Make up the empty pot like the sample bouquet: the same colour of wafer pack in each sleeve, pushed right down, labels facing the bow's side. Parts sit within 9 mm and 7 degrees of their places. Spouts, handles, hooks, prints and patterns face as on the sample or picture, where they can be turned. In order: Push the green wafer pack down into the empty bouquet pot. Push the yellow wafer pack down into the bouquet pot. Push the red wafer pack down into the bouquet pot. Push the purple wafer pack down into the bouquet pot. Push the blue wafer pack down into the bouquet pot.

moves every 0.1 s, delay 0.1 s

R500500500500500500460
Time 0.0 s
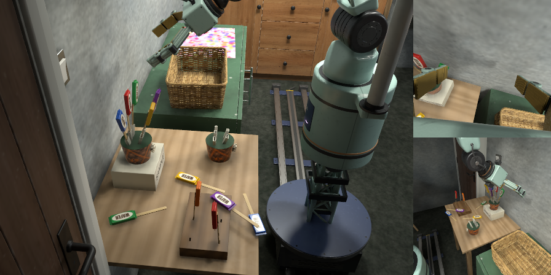C538 R458637544422562506498489599176e568475549

R501499503500499499460
R502498506501499497460
R505496514502497494460
R509494522502495490460
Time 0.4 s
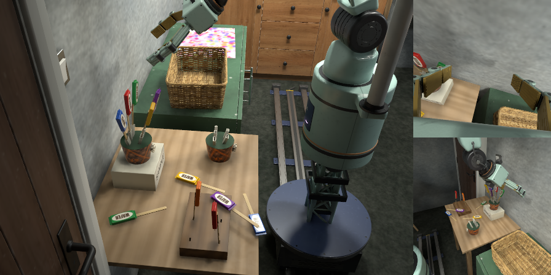C538 R459636546424564505497488599153e569474550

R514490532503493486460
R519489536504492484460
R521489537505492483460
R522490539505492483460
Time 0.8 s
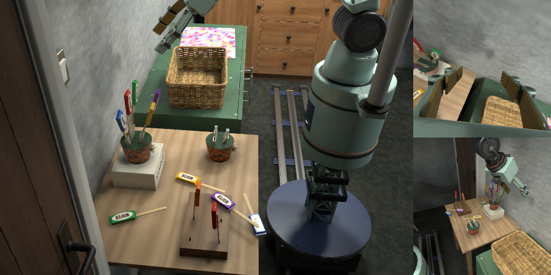C538 R465633558437577501484485598102e581469560

R523490541504491483460
R525492545504491483473
R525493548504491483500
R525492546504490483500
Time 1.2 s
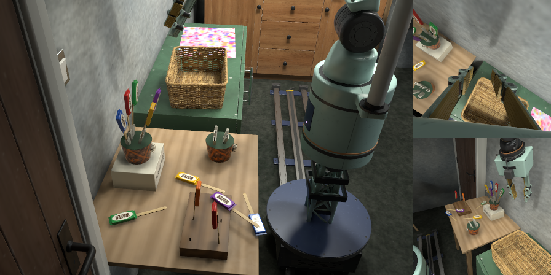C538 R474628575456590498467485593054e592466566

R524491543505491483500
R522491541505492484500
R517492532505494486500
R511496522504496490500
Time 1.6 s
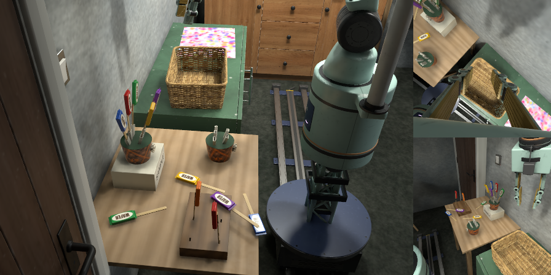C538 R484623592476597498452490587054e593466572

R506499511503498494500
R502500504502499497500
R500500500
hold
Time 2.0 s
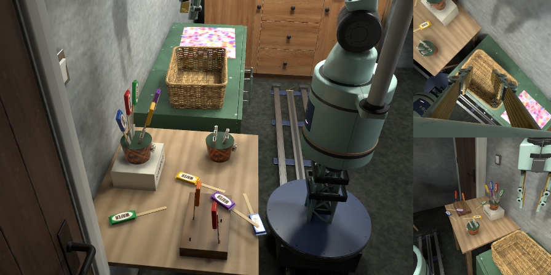C538 R486623596483599499448492585054e591467573

hold
hold
hold
B500503500
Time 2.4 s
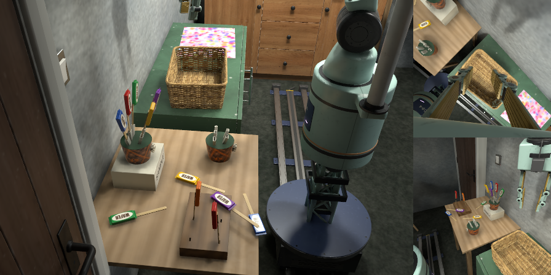C538 R486623596483599500448491585054e591467573

B500507499
B500512498
B500517497
B500522497
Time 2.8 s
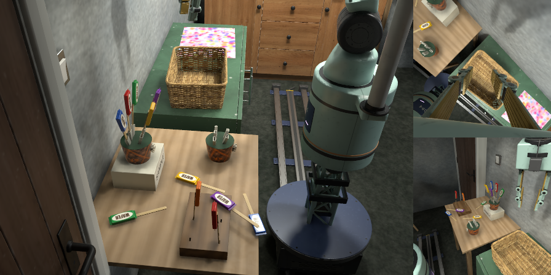C538 R486623593483599500449492585054e590467571

B500527496
R500500500 B500532495
B499537494
B499541494
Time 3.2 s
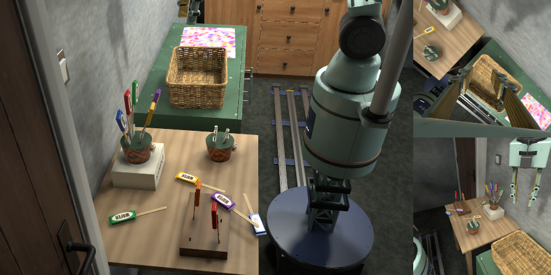C538 R485623584483599500450492586054e589467561

B499544494
B499548493
B499552492
B498556491
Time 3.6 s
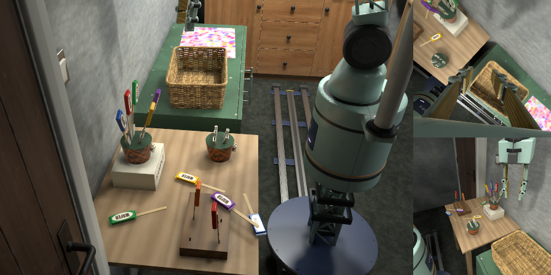C538 R484623568483599500451492587054e588467544

B497559491
B497562491
B497565491
B496568490
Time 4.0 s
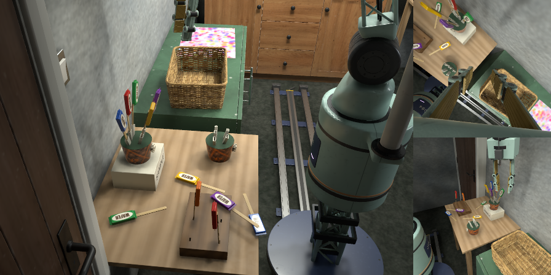C538 R483623547483599501454492588054e586467521

B495570490
B495571489
B494572489
B493573489
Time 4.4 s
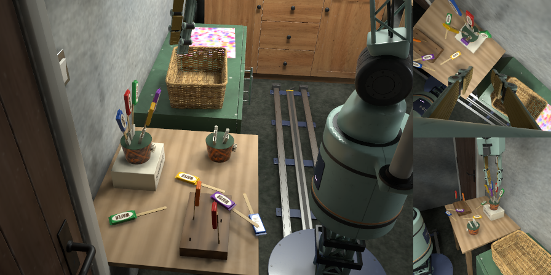C538 R481623522483599501456491590054e583467494

B493574489
B492575489
B491576489
B491575489
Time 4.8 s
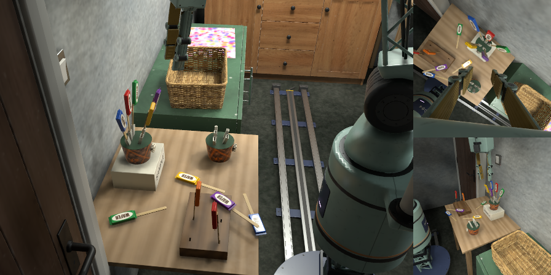C538 R480623496483599502459492591054e581467465

B491574489
B490573489
B489572489
B489571489
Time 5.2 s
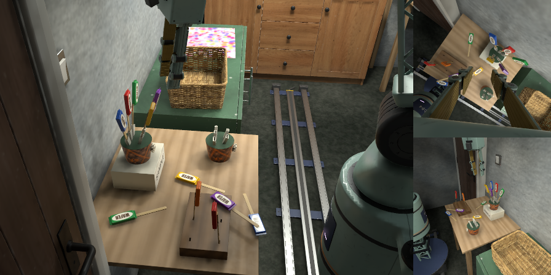C538 R478623470483599502462491592054e578467435

B489569490
B489566490
B488563490
B488560491
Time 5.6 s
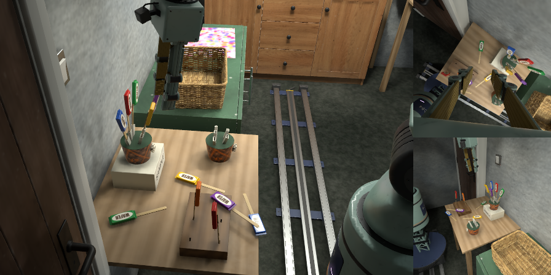C538 R477623446483599503465491593054e576467408

B489558491
B490554492
B490551492
B490547493
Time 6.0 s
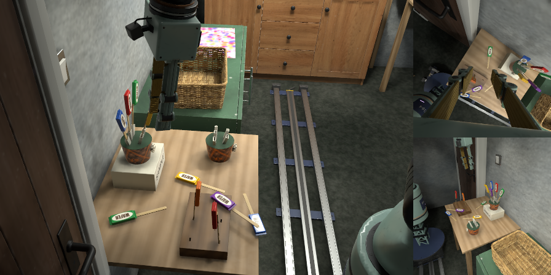C538 R477623426484599503467491594054e574467384

B490543493
B491538494
B492534495
B493530496
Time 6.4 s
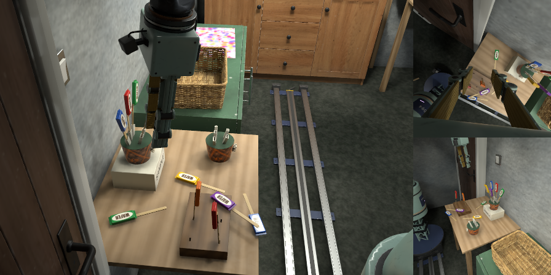C538 R476623411483599504469491595054e573467367

B494526496
B495521497
B496516498
B498511498
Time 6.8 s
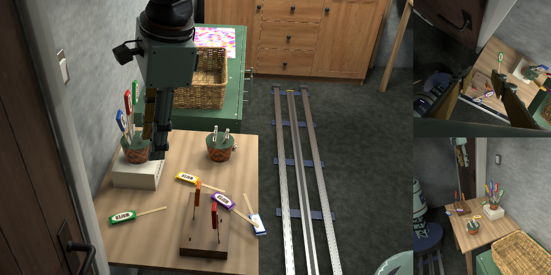C538 R476623402484599504470491595054e572467356

B499506499
hold
hold
hold
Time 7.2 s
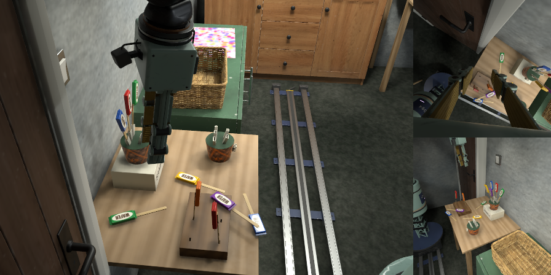C538 R476623400484599504470491595054e572467353

hold
hold
R497506503
R494514508500500499500
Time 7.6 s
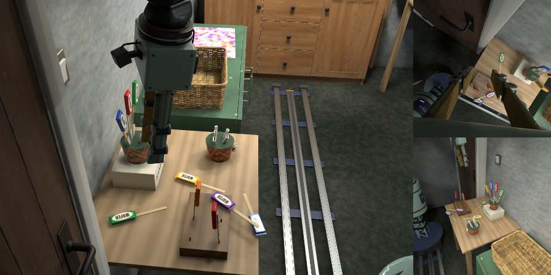C538 R476623400484599504470491595054e572467353

R488528515499499498500
R484539520499499498500
R481546524499499498500
R480548526500499498500
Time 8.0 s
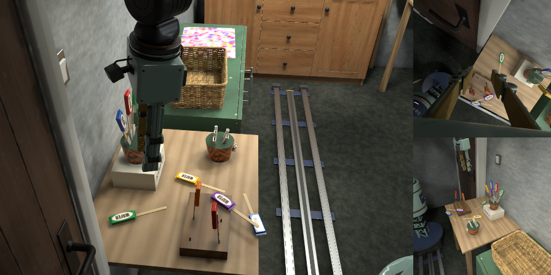C538 R471635407487599502469494595054e560471360

R480549527500499499500
R479550526500499499500
R480549526501499499500
R480549526501499499500
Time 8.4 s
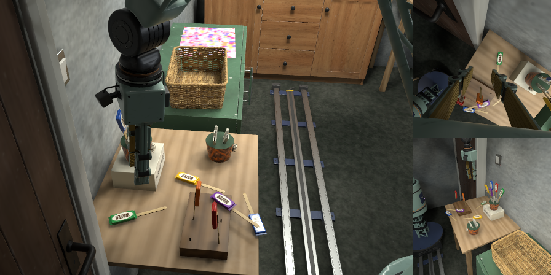C538 R462656417490600500467497594054e540482375

R480550526501499500500
R480550526501499500500
R480550526500499500500
R480550526500499500500
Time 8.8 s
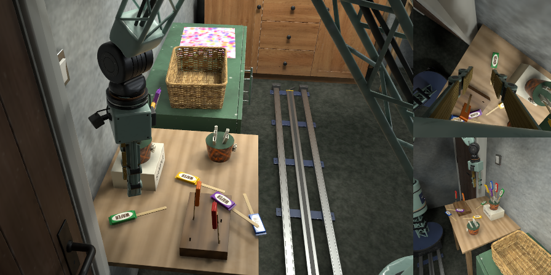C538 R454676428493600499465499594054e523497388

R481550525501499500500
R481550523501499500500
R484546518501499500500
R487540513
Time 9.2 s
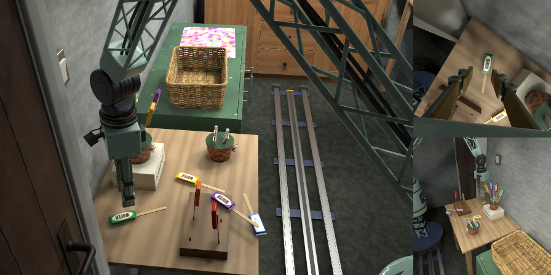C538 R446697438496600497464502593054e508514401

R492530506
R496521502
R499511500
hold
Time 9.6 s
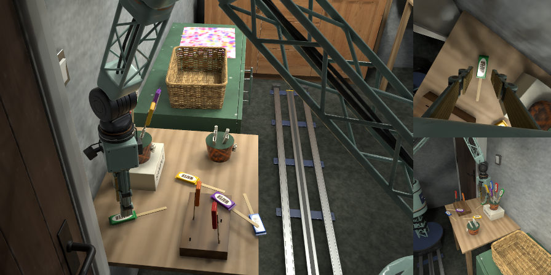C538 R444709440496600497464501593054e501525406

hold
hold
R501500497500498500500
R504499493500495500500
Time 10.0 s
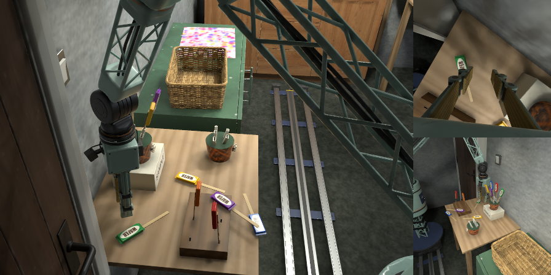C538 R444709440495600498463500593054e501525406

R507499486500491500500
R510499481500488500500
R511500478500486500500
R512500478500486499500
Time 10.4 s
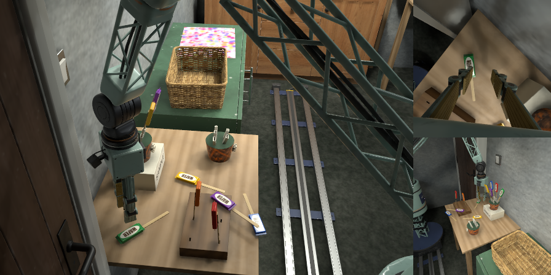C538 R447709434495600498451500587054e501523404

R509500483500489499500
R505499490499494500500
R502500496499497500500
R501500499
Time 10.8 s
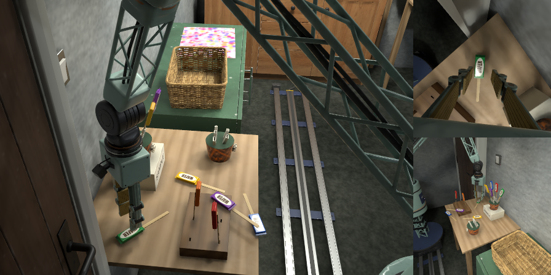C538 R450709428495600497440499580054e501521400

hold
hold
R501505498499498499500
R501512495499496499500
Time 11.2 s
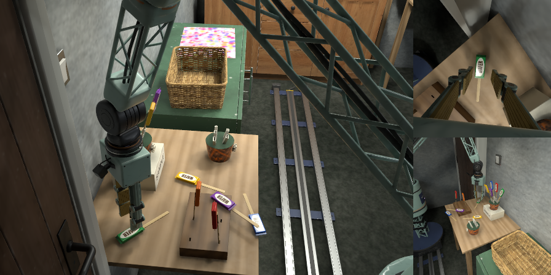C538 R450709428495600497439500579054e501521400

R501519495500496500500
R501522496500497500500
R501521498
R499516500
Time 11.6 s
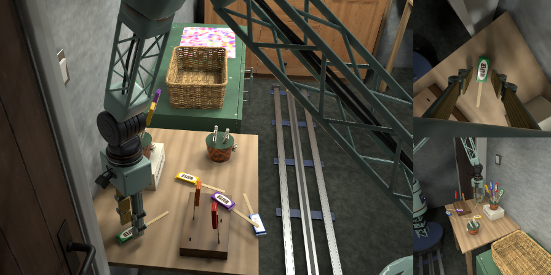C538 R451717426497600496435501576054e498525402

R500508500
hold
hold
R500499500500500500476
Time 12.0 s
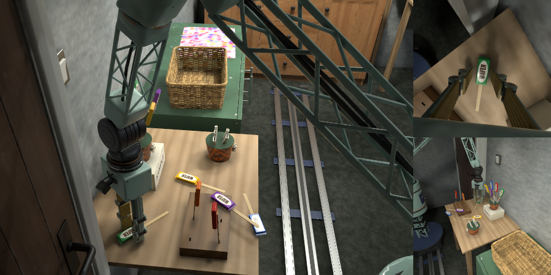C538 R451720426497600496435501576054e496529403

hold
hold
hold
hold
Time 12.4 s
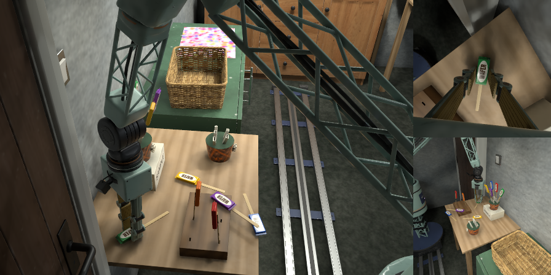C538 R451720426497600496435501576031e496528403

hold
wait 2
R500493500
R500484500
R504473504499501501500
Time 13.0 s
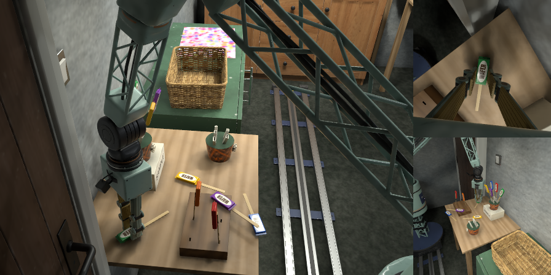C538 R451718426497600496435501576031e496528403

R509468510498503502500
R519465521495506505500
R527466529492509507500
R533469535490511508500
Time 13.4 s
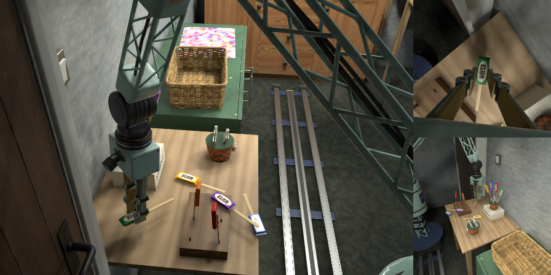C538 R456705431492599493439501580031e506518404

R533470537490511509500
R533471539490511510500
R533472541490511511500
R530475544490511512500
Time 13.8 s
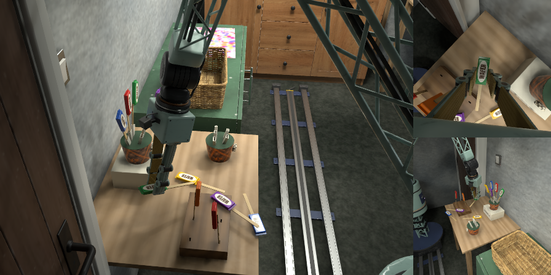C538 R470692447476595482453505588031e527510417

R528476546490511513500
R527478547490511514500
R526479547491512515500
R525480547491512515500
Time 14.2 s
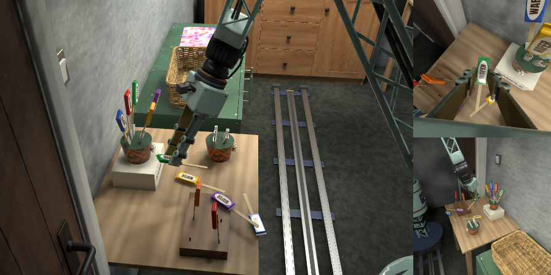C538 R481682466456586475466509593031e547509431

R525481547491511515500
R524482546492511516500
R523484545492511517500
R523484544493511517500
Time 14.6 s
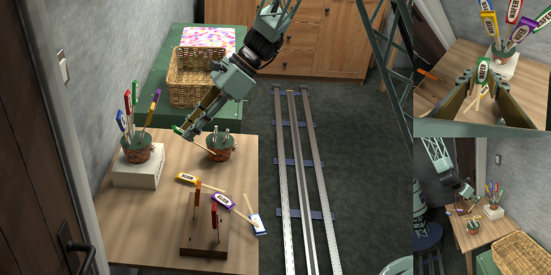C538 R491674485435571475478515597031e565513445

R523485544493512517500
R523486542493512517500
R522487542493511517500
R521489542493511518500
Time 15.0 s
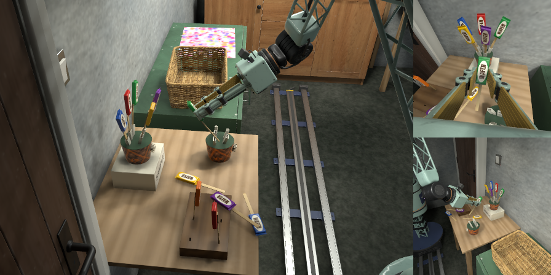C538 R501667503417552480490521597031e581521457

R521490541493512518500
R521492540494512518500
R520494539494512518500
R519498537494512518500
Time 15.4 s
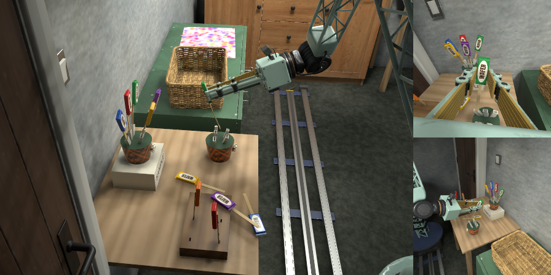C538 R509663520405530490499528596031e594533468

R518500536494512519500
R518502535494512518500
R516505531494511517500
R512509521496509514500
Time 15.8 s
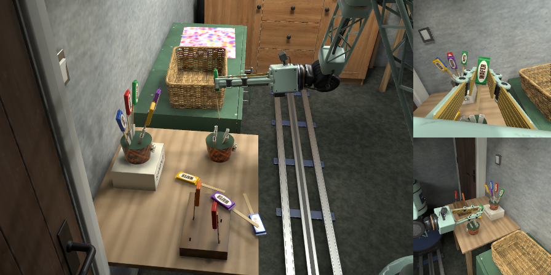C538 R517662535400507504506537593031e602549478

R507516511497506510500
R502518500498504506500
R500517495
R498510494
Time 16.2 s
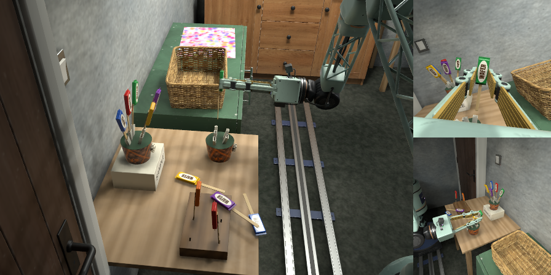C538 R520668539401495511508541591031e605562484

R499505497
hold
hold
R499503498
R498507497
